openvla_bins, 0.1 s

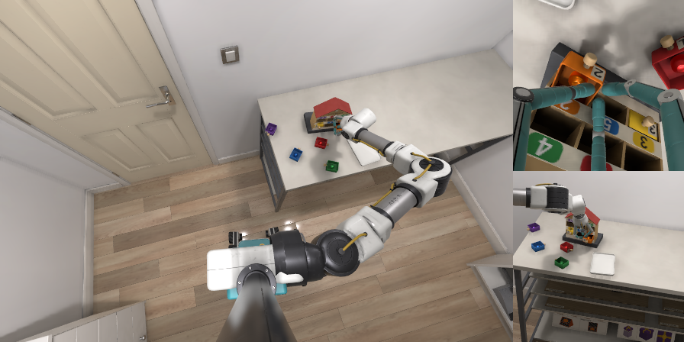R 442 -243 1239, -5 -9 99, -99 11 -3, 10, tips 0 -12 199, 9 6 199, -10 6 199. Base. Camera 1154, -1 -36 -93

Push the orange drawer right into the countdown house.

130 133 124 133 129 120 17 128 128 128 128 128 128 128 128 128 128 128 128
